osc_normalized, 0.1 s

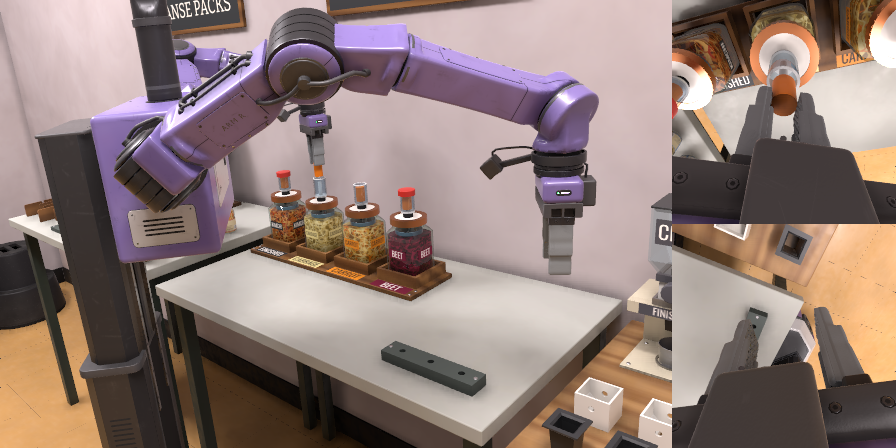R 616 -359 263, 0 0 -100, -28 -96 0, 51. L 329 469 269, 0 0 -100, 28 -96 0, 22. Base. Camera 263 -1122 593, 6 95 -30, 99 -9 -9

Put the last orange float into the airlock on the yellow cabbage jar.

[0.000, 0.000, 0.000, 0.000, 0.000, 0.000, -0.08, -0.001, 0.003, -0.061, 0.000, 0.000, 0.000, 0.71, 0.000, 0.000, 0.000]
